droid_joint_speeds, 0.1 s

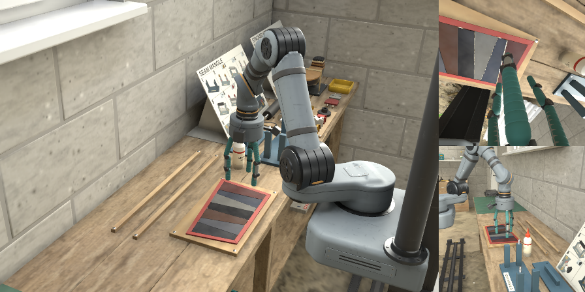R joints -35 79 27 113 -13 46 -118, 432 -149 68, 0 -1 -100, 89 -46 0, 80. Torso joints 723. Base. Camera -41 1135 855, 36 -82 -45, -91 -41 3

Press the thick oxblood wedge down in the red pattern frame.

[-0.04, -0.22, -0.43, -0.07, -0.16, 0.59, 0.07, 0.36, 0.000, 0.000, 0.000, 0.00]
